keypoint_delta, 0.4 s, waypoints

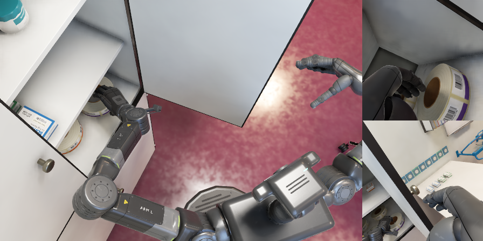R 346 803 407, -87 46 -17, -20 -2 98, 96, tips 15 -12 123, 21 106 124, 4 106 125, -13 107 122, -28 104 102. L -237 1193 515, -50 85 13, 38 35 -85, 60, tips 15 -9 124, 21 -84 125, 4 -84 126, -12 -89 122, -28 -87 109. Camera 2315, 2 94 35, 100 -3 0

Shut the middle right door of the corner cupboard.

R500539597522491473486487463t500500500 L573519427494503529538498548t500500500i499500500m500500500r500504500l500500501
